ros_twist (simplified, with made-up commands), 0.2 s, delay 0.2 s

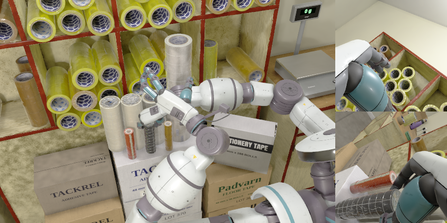R 735 474 1069, 47 3 -88, 6 100 6, 28, tips 22 23 153, 22 90 154, 8 54 81. L 442 451 1517, 97 -19 13, -13 -93 -33, 119, tips 21 13 152, 30 -130 154, 6 -130 154. Camera -419 690 2122, 74 -20 -64, -29 -96 -4

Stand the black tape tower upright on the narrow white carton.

right_twist: {linear: {x: -0.043, y: -0.025, z: 0.005}, angular: {x: 0.00, y: 0.00, z: 0.00}}
right_gripper: {position: 0.014}
right_thumb: {thumb_x: 0.000, thumb_y: 0.000, thumb_z: 0.000}
right_index: {index_x: 0.000, index_y: 0.000, index_z: 0.000}
right_middle: {middle_x: 0.000, middle_y: 0.006, middle_z: -0.007}
left_twist: {linear: {x: 0.024, y: -0.003, z: -0.009}, angular: {x: 0.14, y: 0.13, z: -0.05}}
left_gripper: {position: 0.114}
left_thumb: {thumb_x: 0.000, thumb_y: -0.025, thumb_z: 0.005}
left_index: {index_x: 0.000, index_y: 0.025, index_z: 0.005}
left_middle: {middle_x: 0.000, middle_y: 0.025, middle_z: 0.000}
